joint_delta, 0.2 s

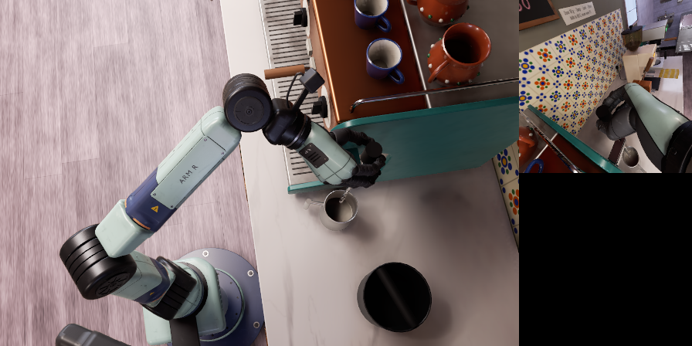R joints 134 -7 70 66 -46 80 120, 134 -459 510, 13 -81 -57, -99 -16 1, 19, tips 17 31 123, 22 63 125, 5 67 125, -13 62 121, -28 64 110. Camera -90 -236 1296, 28 -4 -96, -19 -98 -2

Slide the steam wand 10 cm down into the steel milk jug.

R463450410586559433517485t502532486i498483494m500489496r501496498l500500500
